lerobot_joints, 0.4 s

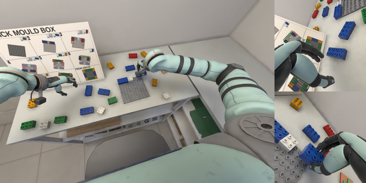R joints 54 56 -53 119 64 -93 95, 499 -161 69, 0 0 -100, 100 8 0, 26, tips 12 22 104, 20 60 106, 5 60 105. L joints 41 73 -39 119 88 -63 24, 464 221 87, 0 0 -100, -70 71 0, 46, tips 13 -10 104, 20 -69 105, 6 -69 106. Torso joints 223. Base. Head -15 53. Camera 140 -19 529, 46 -16 -87, -26 -96 4
{"right_j1.pos": 54.5, "right_j2.pos": 55.7, "right_j3.pos": -53.2, "right_j4.pos": 119.3, "right_j5.pos": 63.7, "right_j6.pos": -93.4, "right_j7.pos": 94.7, "right_grip.pos": 32, "right_thumb_x.pos": 12.3, "right_thumb_y.pos": 21.8, "right_thumb_z.pos": 104.4, "right_index_x.pos": 20.2, "right_index_y.pos": 59.6, "right_index_z.pos": 105.6, "right_middle_x.pos": 5.4, "right_middle_y.pos": 60.2, "right_middle_z.pos": 105.0, "left_j1.pos": 41.5, "left_j2.pos": 72.6, "left_j3.pos": -38.7, "left_j4.pos": 119.4, "left_j5.pos": 88.1, "left_j6.pos": -62.5, "left_j7.pos": 23.9, "left_grip.pos": 58, "left_thumb_x.pos": 12.7, "left_thumb_y.pos": -10.0, "left_thumb_z.pos": 104.2, "left_index_x.pos": 19.7, "left_index_y.pos": -69.0, "left_index_z.pos": 105.3, "left_middle_x.pos": 5.5, "left_middle_y.pos": -68.9, "left_middle_z.pos": 105.5, "t1.pos": 223.5, "forward.pos": 0.0, "left.pos": 0.0, "turn_left.pos": 0.0, "pan.pos": -15.5, "tilt.pos": 52.6}

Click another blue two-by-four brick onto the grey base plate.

{"right_j1.pos": 53.2, "right_j2.pos": 51.2, "right_j3.pos": -56.5, "right_j4.pos": 114.7, "right_j5.pos": 57.2, "right_j6.pos": -91.8, "right_j7.pos": 96.5, "right_grip.pos": 13, "right_thumb_x.pos": 16.1, "right_thumb_y.pos": 51.5, "right_thumb_z.pos": 92.2, "right_index_x.pos": 18.2, "right_index_y.pos": 43.1, "right_index_z.pos": 101.1, "right_middle_x.pos": 4.7, "right_middle_y.pos": 45.6, "right_middle_z.pos": 99.9, "left_j1.pos": 41.3, "left_j2.pos": 72.6, "left_j3.pos": -38.7, "left_j4.pos": 119.4, "left_j5.pos": 88.1, "left_j6.pos": -62.4, "left_j7.pos": 23.7, "left_grip.pos": 58, "left_thumb_x.pos": 12.2, "left_thumb_y.pos": -9.4, "left_thumb_z.pos": 104.2, "left_index_x.pos": 19.7, "left_index_y.pos": -68.8, "left_index_z.pos": 105.3, "left_middle_x.pos": 5.5, "left_middle_y.pos": -68.9, "left_middle_z.pos": 105.1, "t1.pos": 223.8, "forward.pos": 0.0, "left.pos": 0.0, "turn_left.pos": 0.0, "pan.pos": -15.5, "tilt.pos": 52.6}
